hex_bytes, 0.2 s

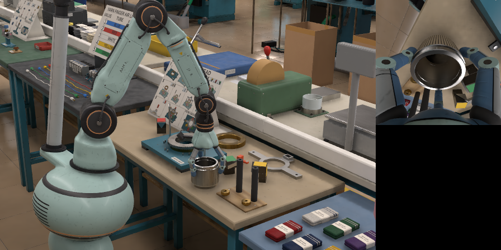R 57 876 1879, 0 100 0, 73 0 69, 93, tips 0 -55 147, 47 27 147, -47 28 147. Base. Camera 937, 0 35 94, 100 0 0

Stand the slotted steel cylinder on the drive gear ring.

84580974E80280180D73A800800800800800800800800800800800800
